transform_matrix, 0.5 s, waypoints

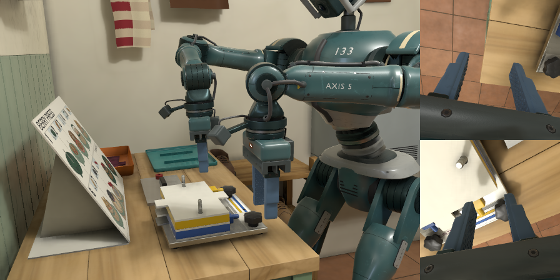R 486 -48 106, -3 3 -100, -57 -82 -1, 35. L 551 243 114, 0 -1 -100, -39 -92 1, 50. Base. Camera 977 726 381, -54 -81 -23, -83 56 -4
right matrix: 0.820 -0.571 -0.025 0.486 -0.571 -0.821 0.028 -0.048 -0.037 -0.009 -0.999 0.106; gripper: 0.035
left matrix: 0.921 -0.391 0.005 0.551 -0.391 -0.920 -0.011 0.243 0.009 0.008 -1.000 0.114; gripper: 0.050
base: 0.000 0.000 0.000

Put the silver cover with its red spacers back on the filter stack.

right matrix: 0.047 -0.999 -0.008 0.507 -0.999 -0.047 0.022 -0.164 -0.022 0.007 -1.000 0.085
left matrix: 0.521 -0.853 -0.001 0.507 -0.853 -0.521 -0.010 0.168 0.008 0.006 -1.000 0.091
